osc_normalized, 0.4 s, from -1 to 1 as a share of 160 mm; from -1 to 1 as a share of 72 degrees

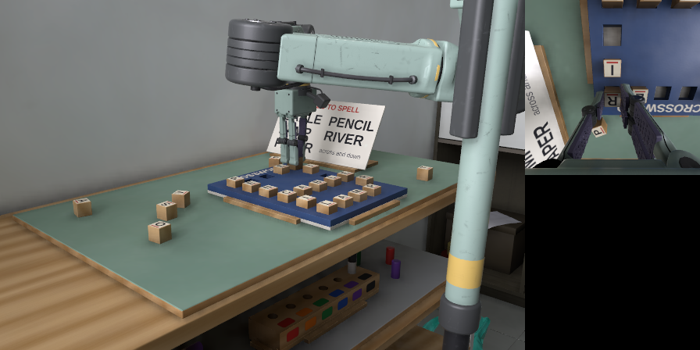R 644 135 64, 0 0 -100, -41 91 0, 25. Base. Camera -401 637 335, 89 -36 -27, -38 -93 -1

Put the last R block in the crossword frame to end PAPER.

[-0.003, -0.003, -0.060, 0.000, 0.000, 0.000, 0.73, 0.000, 0.000, 0.000]
